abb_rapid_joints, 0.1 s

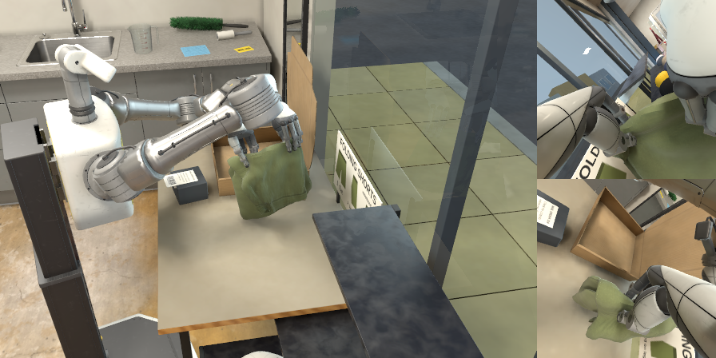R joints 116 48 -99 118 -101 63 -138, 508 -55 248, 14 -42 -90, 67 71 -23, 2, tips 17 40 134, 24 59 136, 3 57 136, -11 52 130. L joints 61 27 -34 102 83 -62 -21, 644 -91 288, 14 -43 -89, 0 90 -43, 3, tips 16 -36 134, 26 -56 136, 6 -55 137, -12 -53 133. Torso joints 755. Base. Camera -31 -1338 1139, 35 74 -57, 90 -43 0
T_ROB_R: MoveAbsJ [115.8,48.4,-98.6,117.6,-101.0,62.5,-138.3], vmax, fine, tool0;
T_ROB_R: g_MoveTo 2.1;
T_ROB_R: Set_thumb [16.9,40.0,133.5];
T_ROB_R: Set_index [24.3,59.3,135.6];
T_ROB_R: Set_middle [2.7,57.2,135.6];
T_ROB_R: Set_ring [-11.1,52.3,130.4];
T_ROB_L: MoveAbsJ [61.2,27.4,-34.0,102.0,83.1,-62.1,-21.3], vmax, fine, tool0;
T_ROB_L: g_MoveTo 3.1;
T_ROB_L: Set_thumb [16.2,-36.3,134.4];
T_ROB_L: Set_index [25.8,-56.0,136.0];
T_ROB_L: Set_middle [6.3,-55.2,136.9];
T_ROB_L: Set_ring [-11.5,-53.3,132.6];
Set_torso [754.7];
Set_base [0.0,0.0,0.0];

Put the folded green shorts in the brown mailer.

T_ROB_R: MoveAbsJ [115.3,49.0,-98.5,117.7,-99.5,61.1,-141.1], vmax, fine, tool0;
T_ROB_R: g_MoveTo 0.0;
T_ROB_R: Set_thumb [22.8,82.9,109.5];
T_ROB_R: Set_index [20.2,33.1,122.1];
T_ROB_R: Set_middle [5.5,41.8,127.3];
T_ROB_R: Set_ring [-11.5,48.3,128.6];
T_ROB_L: MoveAbsJ [61.0,27.4,-34.2,101.6,84.0,-62.8,-20.4], vmax, fine, tool0;
T_ROB_L: g_MoveTo 0.0;
T_ROB_L: Set_thumb [23.2,-83.4,109.3];
T_ROB_L: Set_index [18.1,-28.8,121.6];
T_ROB_L: Set_middle [5.1,-37.3,126.6];
T_ROB_L: Set_ring [-11.4,-50.9,131.5];
Set_base [-0.1,0.0,0.0];
